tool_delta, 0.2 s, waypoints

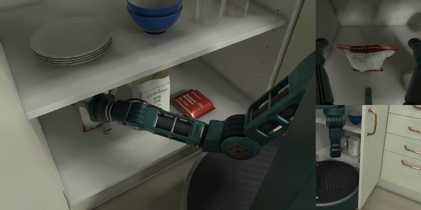R -218 627 655, -42 56 72, 89 41 19, 148, tips 0 -99 144, 86 49 143, -86 49 143. Camera 739, -1 69 72, 100 2 0

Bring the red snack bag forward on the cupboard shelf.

R499500514500500500500i500499500m500499500
